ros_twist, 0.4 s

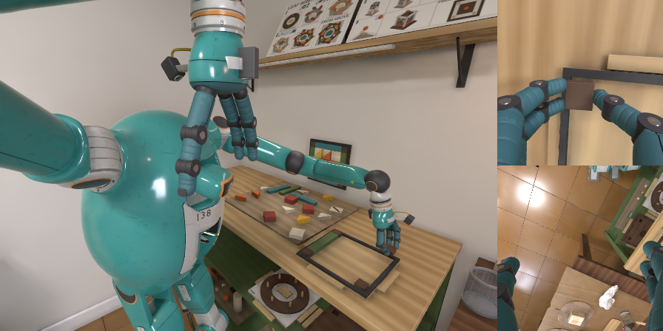R 327 -250 451, 0 0 -100, 0 100 0, 126, tips 0 -75 146, 12 74 147, -12 74 147. L 634 278 60, 29 7 -95, -43 -88 -20, 25, tips 0 21 146, 12 -22 147, -12 -22 146. Base. Camera 472 -506 534, -38 88 -28, 92 39 0

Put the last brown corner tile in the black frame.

right_twist: {linear: {x: 0.000, y: 0.000, z: 0.000}, angular: {x: 0.00, y: 0.00, z: 0.00}}
right_gripper: {position: 0.126}
right_thumb: {thumb_x: 0.000, thumb_y: 0.000, thumb_z: 0.000}
right_index: {index_x: 0.000, index_y: 0.000, index_z: 0.000}
right_middle: {middle_x: 0.000, middle_y: 0.000, middle_z: 0.000}
left_twist: {linear: {x: -0.007, y: 0.009, z: -0.044}, angular: {x: 0.03, y: -0.02, z: 0.00}}
left_gripper: {position: 0.010}
left_thumb: {thumb_x: 0.000, thumb_y: 0.000, thumb_z: 0.000}
left_index: {index_x: 0.000, index_y: 0.000, index_z: 0.000}
left_middle: {middle_x: 0.000, middle_y: 0.000, middle_z: 0.000}
cmd_vel: {linear: {x: 0.000, y: 0.000}, angular: {z: 0.000}}
